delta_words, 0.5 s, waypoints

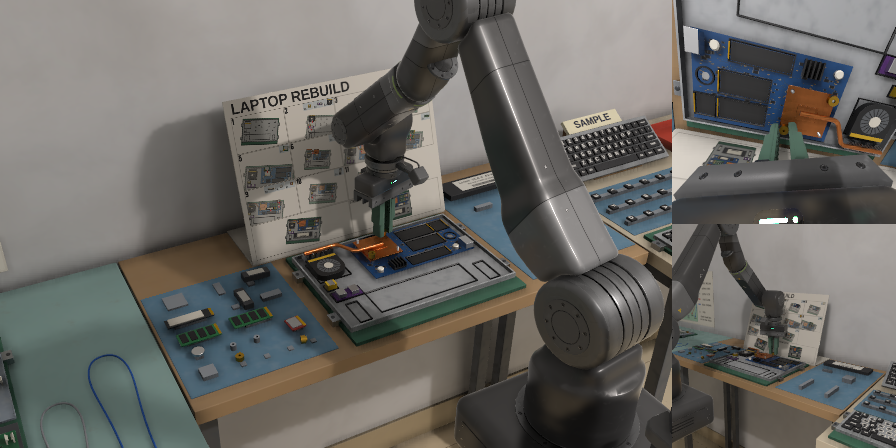R 82 793 1272, 0 100 0, -71 0 -70, 13. Base. Camera 835, 0 52 85, 100 1 0

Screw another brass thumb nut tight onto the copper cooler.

R left 1 down 1 ccw 1 open 11 B500500500
